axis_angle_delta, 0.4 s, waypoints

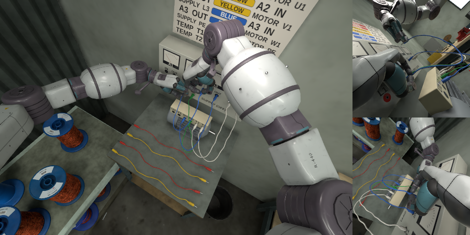R 793 -20 362, 14 -41 -90, 3 91 -41, 0, tips 24 44 133, 27 70 135, 9 55 83. L 849 66 226, 26 -74 -62, 1 64 -77, 0, tips 27 -46 132, 28 -68 134, 9 -56 79. Base. Camera 336 -116 879, 49 20 -85, 49 -87 8

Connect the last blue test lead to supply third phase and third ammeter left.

right position: 0.2 0.0 -0.2; rotation: 0.00 1.00 0.01 0.1; thumb: 0.0 0.2 -0.1; index: 0.0 -0.3 -0.2; middle: 0.0 0.0 0.0
left position: -0.3 0.0 0.0; rotation: 0.03 0.90 -0.44 0.5; gripper: 0.0; thumb: 0.0 -1.5 -0.7; index: 0.2 1.3 -0.7; middle: 0.0 0.0 0.0
base: 0.0 0.0 0.0
